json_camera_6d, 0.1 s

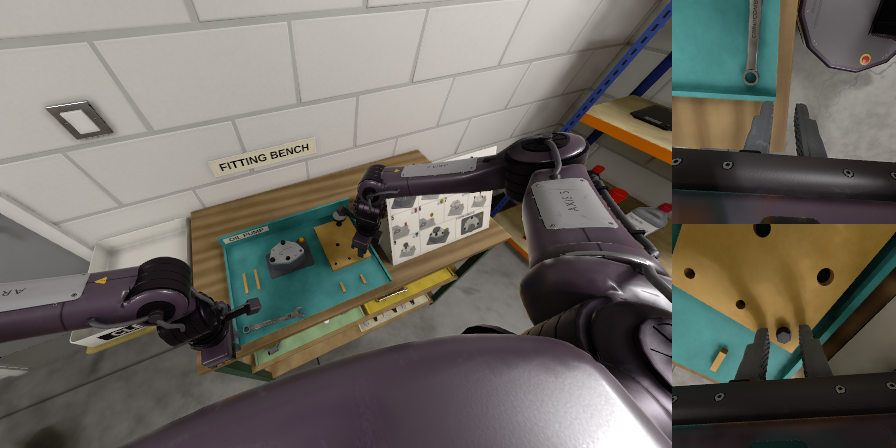R 91 87 743, 0 61 79, 46 -70 54, 28. L -240 280 531, 0 61 79, 37 74 -56, 20. Base. Camera 1489, 0 -61 -79
{"right": {"position": [0.091, 0.087, 0.743], "rotation": [-0.887, -0.364, 0.283, 0.461, -0.703, 0.541], "gripper": 0.028}, "left": {"position": [-0.240, 0.280, 0.531], "rotation": [0.929, -0.293, 0.226, 0.370, 0.738, -0.564], "gripper": 0.020}, "base": [0.000, 0.000, 0.000]}

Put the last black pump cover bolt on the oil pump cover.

{"right": {"position": [0.091, 0.087, 0.743], "rotation": [-0.883, -0.370, 0.288, 0.469, -0.700, 0.539], "gripper": 0.000}, "left": {"position": [-0.240, 0.280, 0.531], "rotation": [0.929, -0.293, 0.226, 0.370, 0.738, -0.564], "gripper": 0.020}, "base": [0.000, 0.000, 0.000]}
